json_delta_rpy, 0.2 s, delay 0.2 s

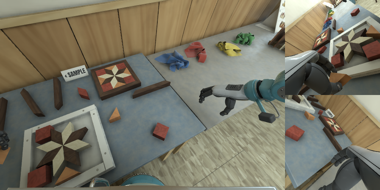R 401 -279 102, 0 0 -100, 71 71 0, 71, tips 15 3 124, 21 90 126, 4 90 126. L 237 461 104, 0 1 -100, -80 60 0, 25, tips 15 -26 124, 21 -65 125, 4 -66 125. Base. Camera 142 0 518, 61 0 -80, 0 -100 0

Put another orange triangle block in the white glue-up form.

{"left": {"position": {"x": -4.5, "y": -26.7, "z": -1.6}, "rotation": {"roll": -0.3, "pitch": -0.1, "yaw": -8.0}, "grip": 0.11}}
